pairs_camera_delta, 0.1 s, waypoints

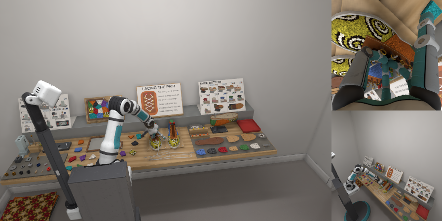R -94 194 1794, 15 50 86, 18 -87 47, 1, tips 0 -9 132, 100 -32 140, 6 7 133, -6 3 133, -89 -29 145. Base. Camera 1203, -5 -85 -53

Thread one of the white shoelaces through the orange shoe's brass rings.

position x=+0 y=+1 z=+1 rotation rx=+1.1 ry=-1.7 rz=-0.2 grip=-1 thumb thumb_x=+0 thumb_y=+4 thumb_z=-3 index index_x=+1 index_y=+0 index_z=+0 middle middle_x=-3 middle_y=-3 middle_z=-3 ring ring_x=+5 ring_y=-2 ring_z=-3 little little_x=+0 little_y=+0 little_z=+0 | base forward=+0 left=+0 turn_left=+0.0
